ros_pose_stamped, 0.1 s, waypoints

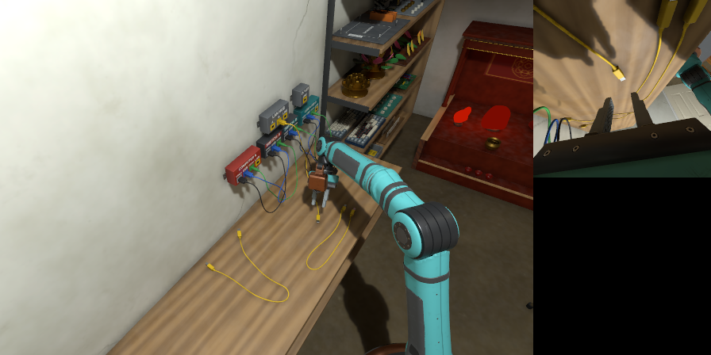R 680 -286 83, -25 57 -78, -95 -31 7, 32. Camera 213 449 1037, 52 -51 -68, -73 -68 -6
pose: {position: {x: 0.6802, y: -0.2861, z: 0.0832}, orientation: {x: -0.757, y: 0.562, z: 0.288, w: 0.165}}
gripper: {position: 0.0318}

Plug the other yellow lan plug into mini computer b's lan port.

pose: {position: {x: 0.6793, y: -0.2874, z: 0.0700}, orientation: {x: -0.776, y: 0.511, z: 0.313, w: 0.200}}
